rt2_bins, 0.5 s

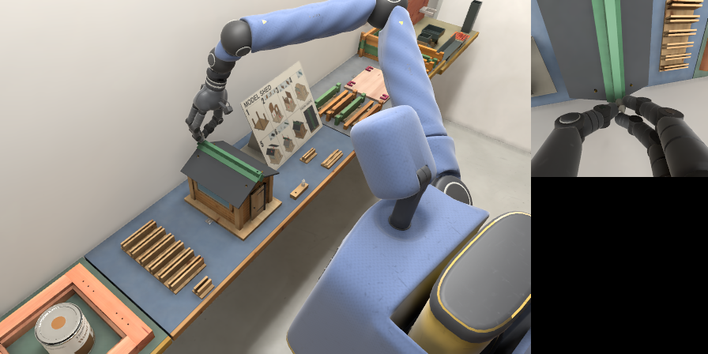R 750 5 239, 15 26 -96, -4 97 26, 0, tips 0 -12 176, 15 13 178, -15 3 175. Base. Camera -148 535 1066, 53 -47 -70, -65 -76 2

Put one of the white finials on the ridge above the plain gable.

0 127 128 127 128 128 128 255 128 121 130 128 139 132 128 129 128 128 128 128
